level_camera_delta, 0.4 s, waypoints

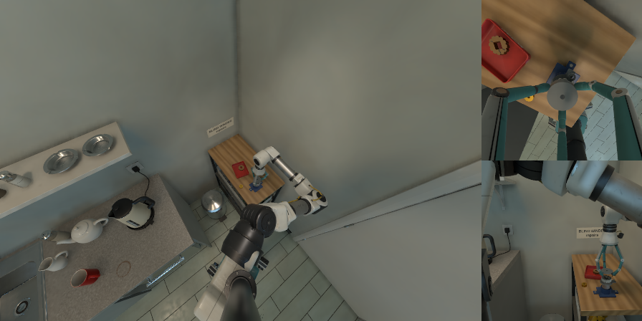R 116 1079 497, 0 100 0, 59 0 -81, 50, tips 0 -31 199, 29 16 199, -26 16 199. Base. Camera 1197, 0 85 52, 100 0 0

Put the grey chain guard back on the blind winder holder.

R500526500501500500485t500510498i485492496m515493496 B500500500
